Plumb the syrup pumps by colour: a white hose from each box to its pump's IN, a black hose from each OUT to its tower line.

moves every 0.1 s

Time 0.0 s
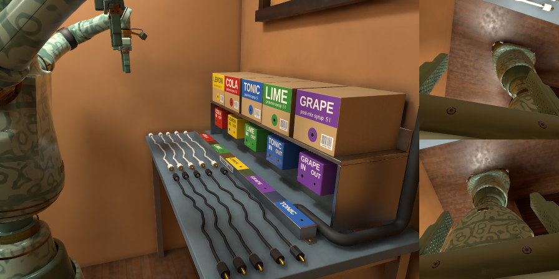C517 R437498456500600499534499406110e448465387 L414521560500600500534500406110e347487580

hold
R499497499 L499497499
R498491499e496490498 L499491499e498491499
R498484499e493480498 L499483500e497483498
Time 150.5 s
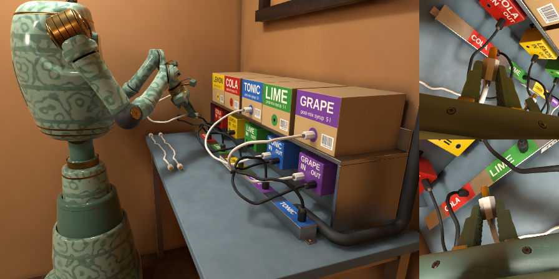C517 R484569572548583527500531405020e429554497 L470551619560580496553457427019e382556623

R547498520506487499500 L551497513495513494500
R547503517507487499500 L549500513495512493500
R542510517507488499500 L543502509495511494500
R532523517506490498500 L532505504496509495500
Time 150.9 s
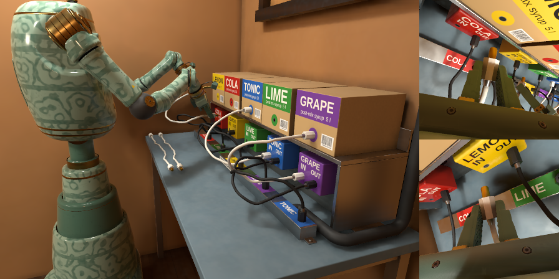C517 R503572581543580542518539409020e442545496 L490551624564574479536447423019e393549629

R522535516504491498500 L523508499496508495500
R514540515503493499500 L516512495497507496500
R510538513503495499500 L513513493498505497500
R506529509502497499500 L511513493499503499500
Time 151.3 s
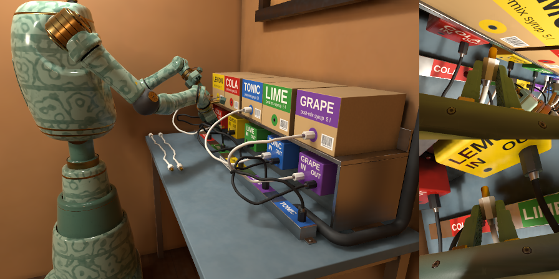C517 R509588588540577550527542413020e444542501 L498556622565569470526442422019e396547628

R504518504 L508510495
R501508501 L503505497
hold
hold
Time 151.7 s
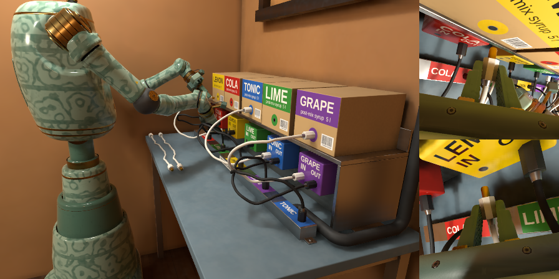C517 R510591588540577550528542414020e444542503 L499558621565570470525443422019e397547627

hold
hold
R503498500 L502499503500500499500
R507497500 L505498506
R510496500 L508497509
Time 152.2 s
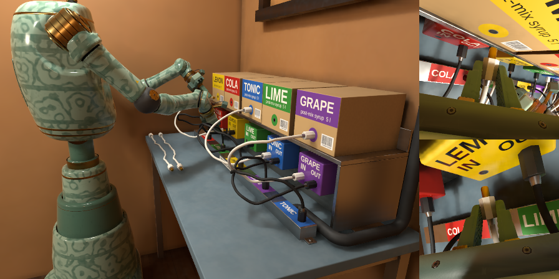C517 R511591588540577550528542414020e445541504 L500558622566569470525442422019e398546627

R512496499 L509496510
R512496500500500499500 L510497508500499500500
R511498502 L510498505
R511499503 L510500504
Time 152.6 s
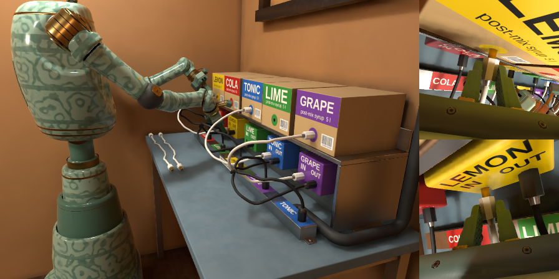C517 R516590589540577550528542414020e447538507 L505557625566569470526442422019e402543628

R511499503 L511499504501500499500
R514499505501501499500 L514499505501499498500
R515500505 L515499505
R516500505501501498500 L517500506
